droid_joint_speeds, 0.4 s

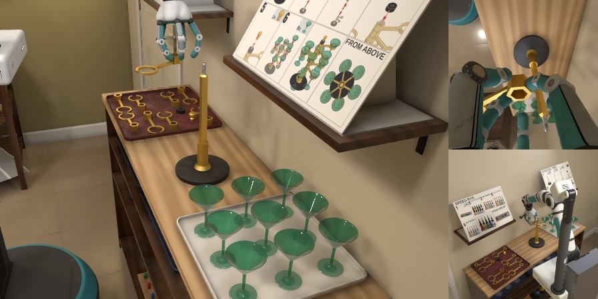R joints 5 26 93 -17 57 53, 634 -115 1204, 5 -25 -97, 64 -74 22, 69, tips 0 -39 146, 19 -8 148, 26 36 146, -27 36 146, -22 -8 149. Torso joints 845. Base. Camera 468 -1360 1587, 22 85 -49, 97 -23 4

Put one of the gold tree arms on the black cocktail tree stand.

[0.27, 0.38, -0.85, 0.10, 0.50, 0.04, 0.56, 0.000, 0.000, 0.000, 0.000, 0.000, 0.000, 0.000, 0.000, 0.000, 0.000, 0.000, 0.000, 0.000, 0.000, 0.000, 0.000, 0.000, 0.000, 0.000]
